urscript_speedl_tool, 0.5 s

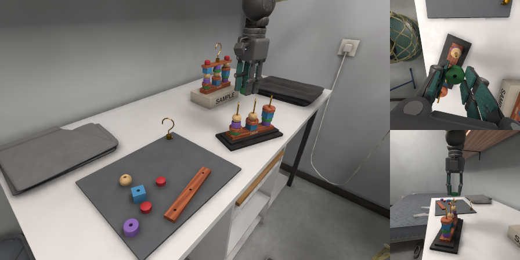R 170 228 650, 0 100 0, -50 0 86, 34. Camera 1204, 1 52 86, 100 -1 0

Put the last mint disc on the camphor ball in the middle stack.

speedl(in_tool([-0.066, -0.020, 0.025, -0.01, 0.01, 0.13]), a=5)
rq_move(200)
